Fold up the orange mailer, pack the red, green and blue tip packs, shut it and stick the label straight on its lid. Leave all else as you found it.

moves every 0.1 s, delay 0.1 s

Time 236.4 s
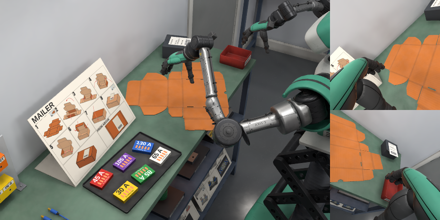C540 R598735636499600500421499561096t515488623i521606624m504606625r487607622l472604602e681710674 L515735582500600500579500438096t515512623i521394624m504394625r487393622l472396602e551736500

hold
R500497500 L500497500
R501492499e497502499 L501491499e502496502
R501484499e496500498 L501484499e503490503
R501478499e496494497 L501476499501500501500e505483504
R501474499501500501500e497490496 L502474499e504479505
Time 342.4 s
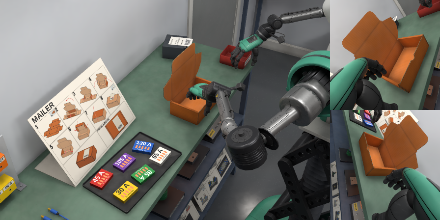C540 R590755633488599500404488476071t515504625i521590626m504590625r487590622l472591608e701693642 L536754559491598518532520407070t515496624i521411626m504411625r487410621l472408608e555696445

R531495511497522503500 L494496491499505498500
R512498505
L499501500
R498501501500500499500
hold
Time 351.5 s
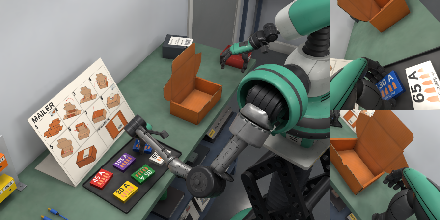C540 R573752621484599502403484516071t515504625i521590626m504590625r487590622l472591608e686687613 L480784533491600502477500403050t515486624i521421626m504421626r487422621l473421610e530736447

Lt502476495i500510498m500505498r500503500
Lt503461488i500517496m501508497r500504499
Lt503461487i500520496m501510497r501505499l500501500
Lt502460487i500523495m501514497r501506499l500502500
Lt502461487m500514497l500504500
Lt501464488i499522495m500513497l500503500
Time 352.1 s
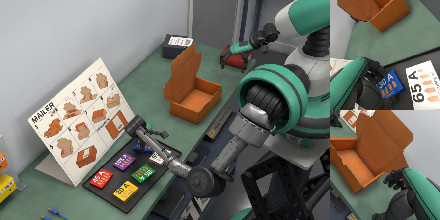C540 R573752621484599502403484516071t515504625i521590626m504590625r487590622l472591608e686687613 L480784533491600502477500403046t517482624i521421625m504422625r488423621l473423609e530736447

Lt500467491i499519497m500512498r500505499
L500494500t500471493i499517498m500510498
L500485500t499474494i500515498r500504500e499499500
L502476501t499477495i500514498m501509498
L505471502500501500500t499479496i500512498m501508498r500502500
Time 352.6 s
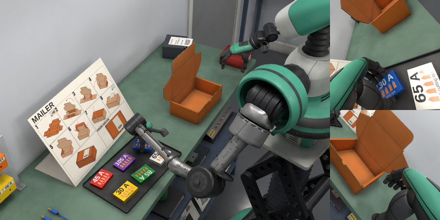C540 R573752621484599502403484516071t515504625i521590626m504590625r487590622l472591608e686687613 L480782533491600502477500403046t516483624i520422626m504422626r487424621l473426609e530735447

L511468505500502500500t499480496
L519463509500503500500t499479496r500503499
L526461512500504500500t500476495i500513498
L529460513500505500500t500473494i500514498m500509498
L533471515500506500500t501472493i500515497
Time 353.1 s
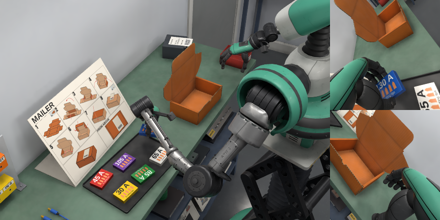C540 R573752621484599502403484516071t515504625i521590626m504590625r487590622l472591608e686687613 L488763537491600502472500404047t515484624i521422625m504422626r487424621l473426609e527733446

L539489518500508499500
L545505520500509499500
L546510520500510500500
L537508516500508500500e508510508
L520503508
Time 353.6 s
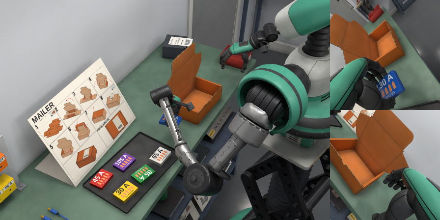C540 R573752621484599502403484516071t515504625i521590626m504590625r487590622l472591608e686687613 L508761546491599504459499409046t515483624i521422625m504422626r487424621l473426609e528735449

hold
Lt501474494
hold
hold
hold
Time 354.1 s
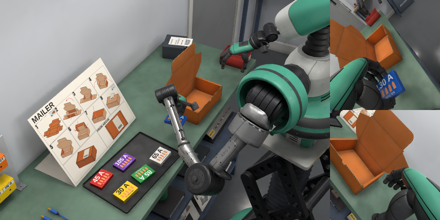C540 R573752621484599502403484516071t515504625i521590626m504590625r487590622l472591608e686687613 L511761547491600504457500410046t515483624i521422625m504422626r487424621l473426609e529736450

L510501521500501500500t501475494i499514498r501502500
L520502541500502500500
L526502555501504500500
L526501555501504501500
L527501555501504501500
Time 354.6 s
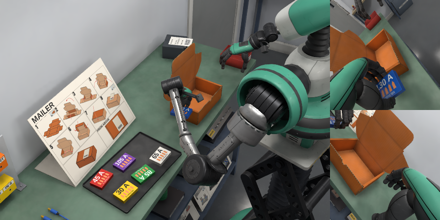C540 R573752621484599502403484516071t515504625i521590626m504590625r487590622l472591608e686687613 L518762563491600504454500411046t515483624i521422625m504422626r488424621l473426609e528739461

L527501554500503500500
L527501554501503500500
L526502553501503500500e511498550
L524505549501503501500
L521510542501503501500e506493535
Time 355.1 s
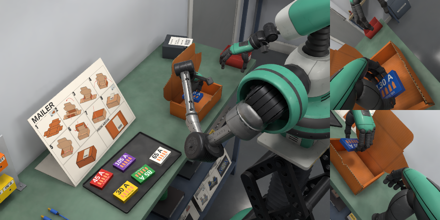C540 R573752621484599502403484516071t515504625i521590626m504590625r487590622l472591608e686687613 L530763587491600505449500414046t515483624i521422625m504422626r488424621l473426609e530739486

L513522526e499494516
L505533510
L499539500
L499538498
L500529499i500514498m500510497
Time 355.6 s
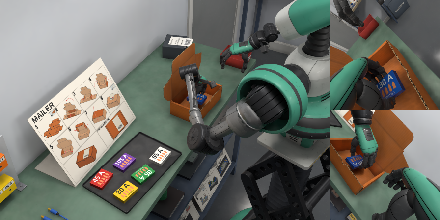C540 R573752621484599502403484516071t515504625i521590626m504590625r487590622l472591608e686687613 L536777598491599505447500415046t515483624i521422625m504422626r488424621l473426609e532738494

L501521500
L500510501
L500504500
hold
hold
